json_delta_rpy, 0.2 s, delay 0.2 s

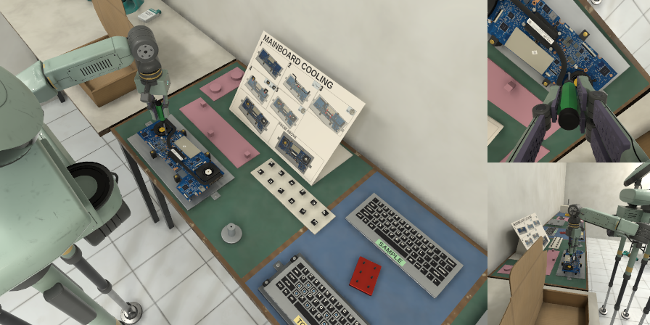R 540 258 146, 0 0 -100, -69 72 0, 20. Base. Camera 223 -519 974, 38 45 -81, 77 -64 0

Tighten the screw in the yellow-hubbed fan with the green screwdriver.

{"arm": {"position": {"x": -0.1, "y": 0.0, "z": 1.1}, "rotation": {"roll": -0.1, "pitch": 0.1, "yaw": 22.4}, "grip": 0.00}}
